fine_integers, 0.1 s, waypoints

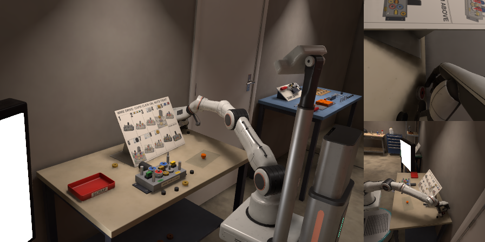R 871 -401 13, 38 -45 -81, 77 64 0, 27, tips 23 32 154, 23 100 156, 9 61 106, -14 57 94, -31 55 84. Base. Camera -326 1218 794, 55 -77 -34, -80 -60 6
87095,-40083,1307,10765,23075,-3538,2739,2326,3218,15433,2341,10024,15585,911,6148,10554,-1396,5725,9364,-3052,5531,8440,0,0,0

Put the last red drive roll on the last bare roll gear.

87069,-40041,348,10885,23107,-3484,2739,2335,3196,15432,2319,10031,15578,912,6149,10565,-1399,5731,9362,-3037,5543,8403,26,-54,0
